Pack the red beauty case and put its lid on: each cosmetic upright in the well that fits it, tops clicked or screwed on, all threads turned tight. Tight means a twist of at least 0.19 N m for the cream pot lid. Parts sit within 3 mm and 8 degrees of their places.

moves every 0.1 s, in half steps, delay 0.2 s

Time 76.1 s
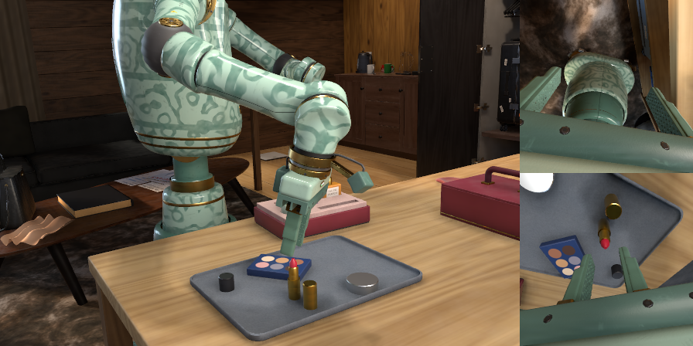C514 R504573438476597510462500408033e460494467 L531569608500600500503500400110e516513679

hold
hold
R501502501
R503502500
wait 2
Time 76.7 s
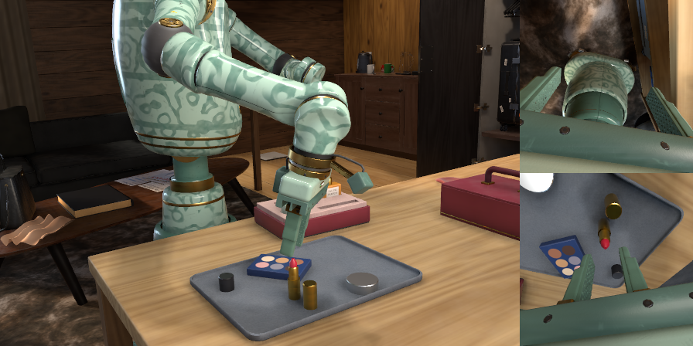C514 R504573438476597510462500408033e460495467 L531569608500600500503500400110e516513679

hold
R499534499
R499564499
R500568500
R500556500
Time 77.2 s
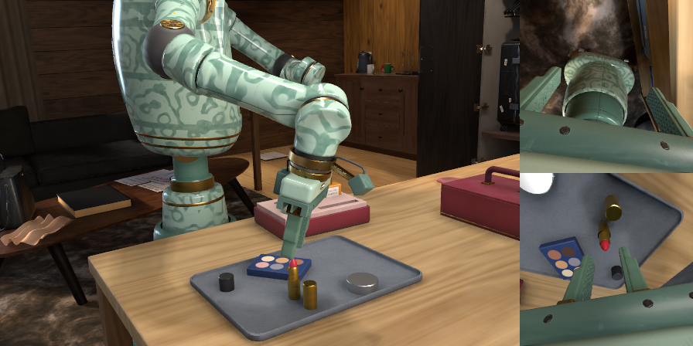C514 R504576437476597510462500408033e461497468 L530569608500600500503500400110e516513679

R499534499
hold
R500504500
hold
